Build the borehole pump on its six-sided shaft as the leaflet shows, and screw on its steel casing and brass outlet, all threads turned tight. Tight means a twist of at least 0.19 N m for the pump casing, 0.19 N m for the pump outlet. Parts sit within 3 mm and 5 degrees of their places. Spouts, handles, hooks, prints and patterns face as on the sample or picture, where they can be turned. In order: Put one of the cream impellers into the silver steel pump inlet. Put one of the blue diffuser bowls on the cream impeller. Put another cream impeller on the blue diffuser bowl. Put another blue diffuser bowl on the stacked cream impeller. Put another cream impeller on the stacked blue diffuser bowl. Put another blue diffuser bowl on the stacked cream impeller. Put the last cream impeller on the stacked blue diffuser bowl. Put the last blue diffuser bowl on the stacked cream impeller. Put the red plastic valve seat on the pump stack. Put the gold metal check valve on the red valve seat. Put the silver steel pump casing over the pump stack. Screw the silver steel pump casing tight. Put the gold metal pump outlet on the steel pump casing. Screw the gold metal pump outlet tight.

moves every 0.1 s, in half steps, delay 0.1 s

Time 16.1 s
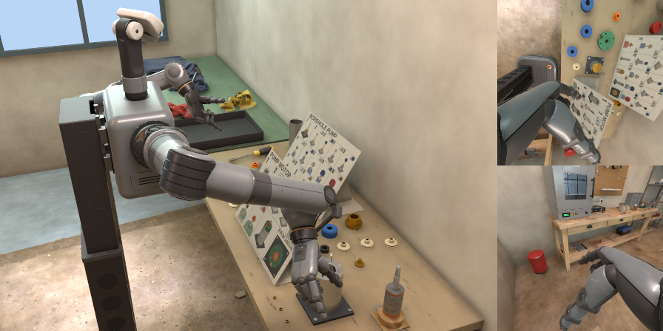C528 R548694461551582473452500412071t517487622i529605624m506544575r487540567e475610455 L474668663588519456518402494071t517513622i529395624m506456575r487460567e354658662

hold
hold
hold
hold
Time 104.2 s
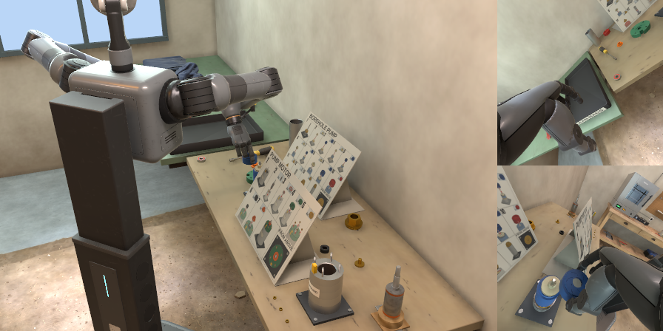C528 R499715675517598505521501402035t517510624i526577625m506545563r486542556e515627630 L376698761490598518414500450049t516499624i528409625m506456575r487459566e318605676

hold
hold
Rt501514499
R504500499
R515498503
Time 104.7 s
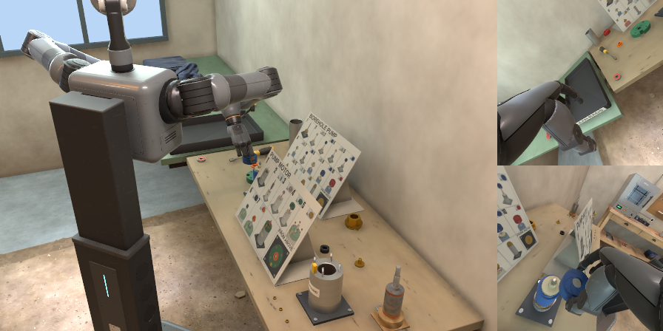C528 R499715675517598505522501402035t517510624i526577625m506545563r486542556e515627631 L376698761490598518414500450049t516499624i528409625m506456575r487459566e318605676

R532498507
R544502513498500501500
R547512513
R529532507
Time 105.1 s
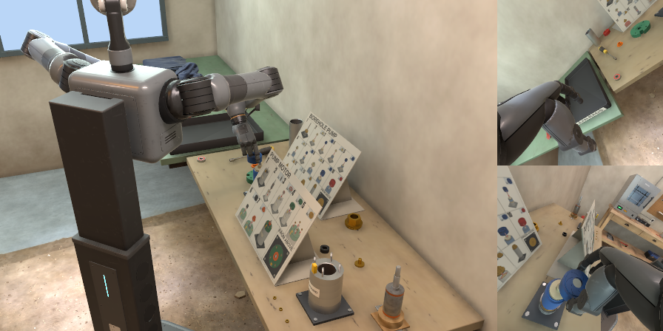C528 R506715677516599504522501402035t517510624i526577625m506545563r486542556e516627630 L376698761490598518414500450049t516499624i528409625m506456575r487459566e318605676

R508546501
R500542497
R500530500
R500522500
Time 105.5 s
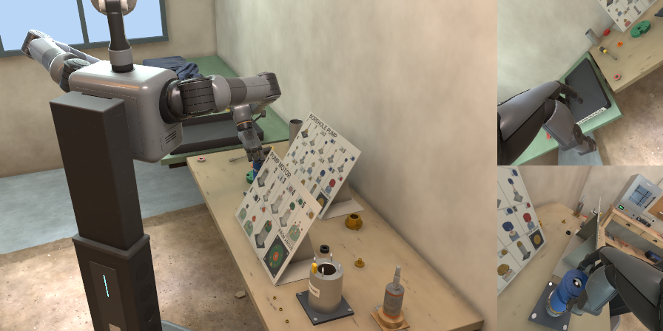C528 R509723678516599504522501402035t517510624i526577625m506545563r486542556e514632631 L376698761490598518414500450049t516499624i528409625m506456575r487459566e318605676

R500516500
hold
hold
Rt501510500i499490499
